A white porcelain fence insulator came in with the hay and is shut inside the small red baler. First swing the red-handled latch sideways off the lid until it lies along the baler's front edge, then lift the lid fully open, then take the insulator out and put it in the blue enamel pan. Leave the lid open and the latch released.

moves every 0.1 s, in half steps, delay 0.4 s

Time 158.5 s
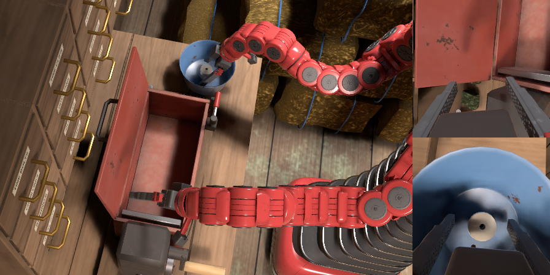C563 R538909509459591507516500599080e608851477 L497835374440574531578562504080e578811364

R512452499 L518478494
R516418498e492456481 L527466489
R518394498500500502500e488444479 L533460487
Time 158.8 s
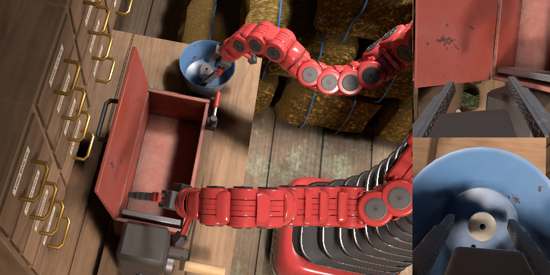C563 R538909509459591507516500599080e608851477 L497835374440574531578562504080e578811364

R518382498500500504500e486440479 L535460486
R514374501501500506500e482438484 L533462487
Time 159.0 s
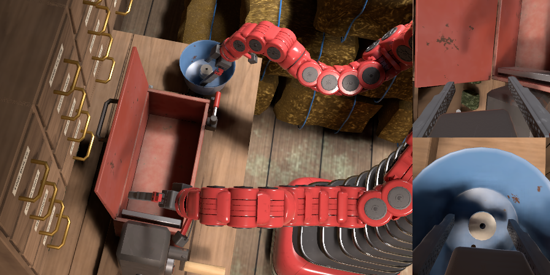C563 R539906508458591507516500599080e608849476 L498834373440574531578562504080e579811364

R510378501501500506500e481438488 L533462487
R510396499500500504500e481442490 L531464487
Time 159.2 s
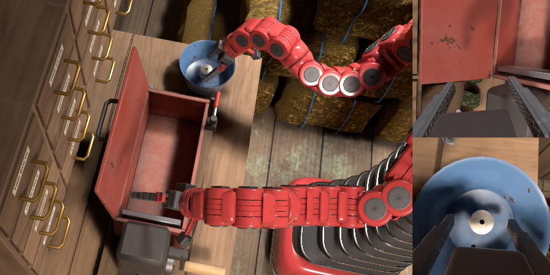C563 R540897508458590507516500599080e608844474 L501830372439573531578563504080e580810363

R508424499500500504500e487454491 L523470490
R504458500
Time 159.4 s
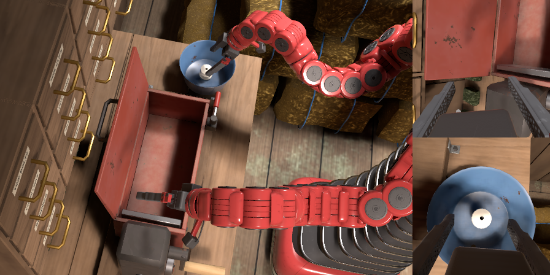C563 R542886508456589507516500599080e607839472 L504827370439573530578563504080e580808363

R504484502500500500500
hold
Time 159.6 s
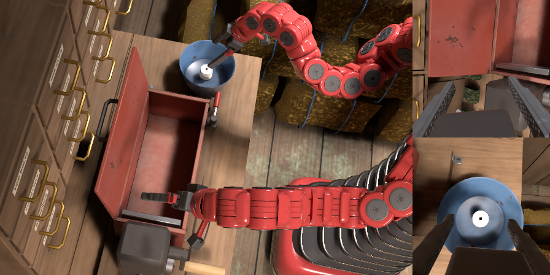C563 R543876508454589507516500599080e605834470 L506824369439573530578563504080e582806362

L502498502
L504496502
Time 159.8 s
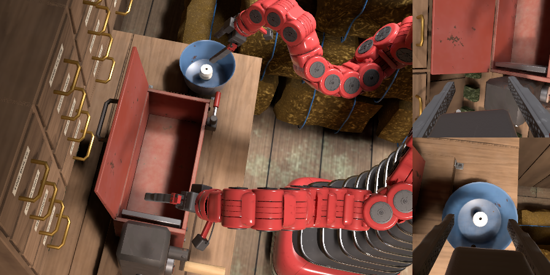C563 R543871508453588507516500599080e605831469 L508822368439574530578563504080e583804361

hold
hold
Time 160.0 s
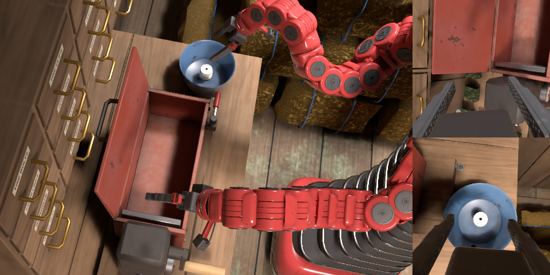C563 R543871508454588507516500599080e604830469 L507822368440574531578562504080e583804361

R502498500
hold
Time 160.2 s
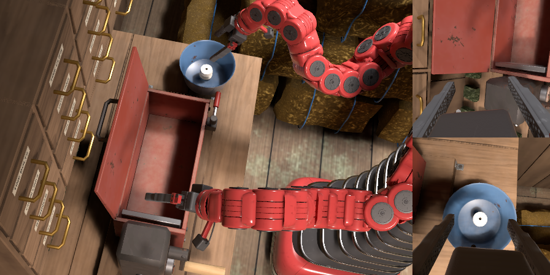C563 R543871508454588507516500599080e604830469 L507822368440574531578562504080e583804360

hold
hold
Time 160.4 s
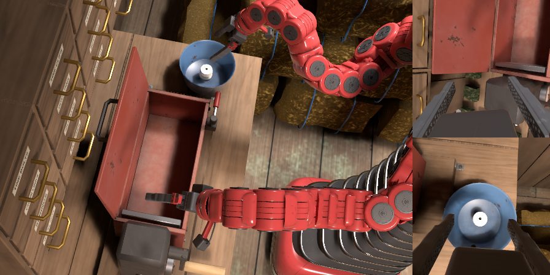C563 R543871508454588507516500599080e604830469 L508822368440574531578562504080e583804360

hold
hold
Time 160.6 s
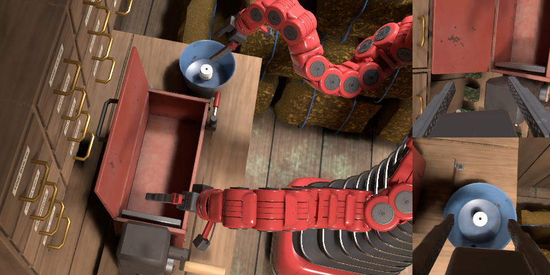C563 R543871508454588507516500599080e604830469 L508822368440574531578562504080e583804360

hold
hold
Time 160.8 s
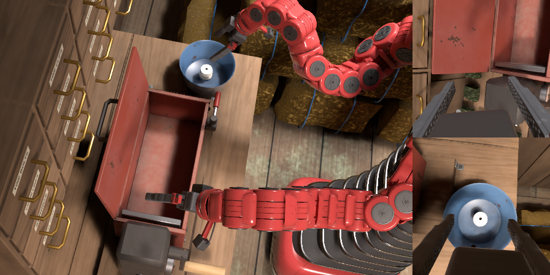C563 R543871508454588507516500599080e604830469 L508822368440574531578562504080e583804360

hold
hold
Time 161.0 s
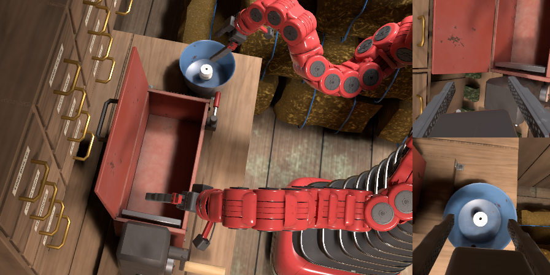C563 R543871508454588507516500599080e604830469 L508822368440574531578562504080e583804361

done
